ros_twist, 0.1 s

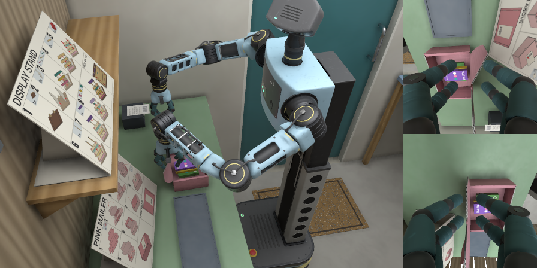R 528 -187 1055, 0 10 -100, -100 -3 0, 18, tips 19 -17 131, 19 17 131, -19 17 131, -19 -17 131. L 524 84 1053, -1 -8 -100, 100 -4 -1, 36, tips 18 26 131, 19 -26 131, -19 -26 131, -19 26 131. Base. Camera 515 973 2068, -9 -70 -70, -99 15 -2

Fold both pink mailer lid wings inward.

right_twist: {linear: {x: 0.000, y: 0.000, z: 0.000}, angular: {x: 0.00, y: 0.00, z: 0.00}}
right_gripper: {position: 0.018}
right_thumb: {thumb_x: 0.000, thumb_y: 0.000, thumb_z: 0.000}
right_index: {index_x: 0.000, index_y: 0.000, index_z: 0.000}
right_middle: {middle_x: 0.000, middle_y: 0.000, middle_z: 0.000}
right_ring: {ring_x: 0.000, ring_y: 0.000, ring_z: 0.000}
left_twist: {linear: {x: 0.013, y: -0.001, z: -0.001}, angular: {x: 0.03, y: -0.04, z: -0.06}}
left_gripper: {position: 0.036}
left_thumb: {thumb_x: 0.000, thumb_y: 0.000, thumb_z: 0.000}
left_index: {index_x: 0.000, index_y: 0.000, index_z: 0.000}
left_middle: {middle_x: 0.000, middle_y: 0.000, middle_z: 0.000}
left_ring: {ring_x: 0.000, ring_y: 0.000, ring_z: 0.000}
cmd_vel: {linear: {x: 0.000, y: 0.000}, angular: {z: 0.00}}
